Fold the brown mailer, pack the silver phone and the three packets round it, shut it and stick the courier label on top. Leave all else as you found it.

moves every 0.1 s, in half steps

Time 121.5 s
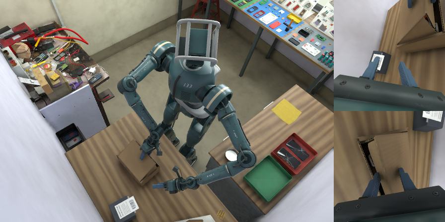C558 R472844383464588468434452442047e452752447 L487835337412547506546583533045e598773354

R506526507487500515509e498542498 L451546423481498514490
R508514507501500496500e482536510 L449548423480498512500
R508506509513500483514e475522516 L458536439484498510500
R508504509518500480500 L480518472
R510502508518500480508
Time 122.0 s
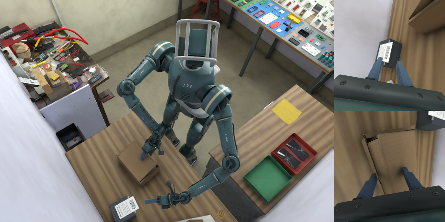C558 R474847385465588468434453442064e449760449 L477845320408538499537590521035e585788355

R512504510518498478500
R510510508518498480503
R512524510517500482500 L498502500
R510534508511500485500
R507540505508500490500
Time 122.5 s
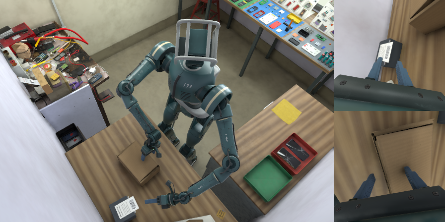C558 R477851387481597483428474436075e448764451 L477845320408538498537591521035e585788355

R503530503505500493500
R502516502
R500482500
R500438500e491458504
R489422496500500498487e484448510
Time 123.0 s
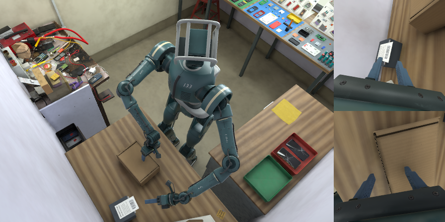C558 R477849388485598486427479435075e447763451 L477845320408538499537590521035e585788355

R478448492499500494500
R467474489498500490479
R462482486498500488500
R463482488498500488484
R463482488498498490500
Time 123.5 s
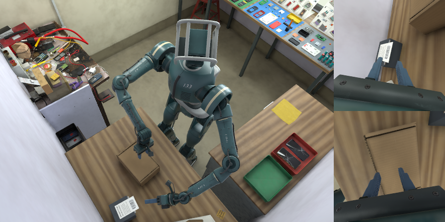C558 R469840385493598484425484436041e441760457 L477845320408538499537590521035e585788355

R463482488498498490484
R462482486496500489500
R462482486496500489484
R465482487498500490500
R465482489498500490484e492498510
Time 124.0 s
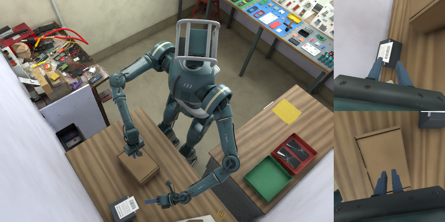C558 R460836382502598481424489435013e437761461 L477845320408538498537590521035e585788355

R465480487496498489500 Le501508506
R471486490496500493500
R487494495499500496500
R498498498
hold
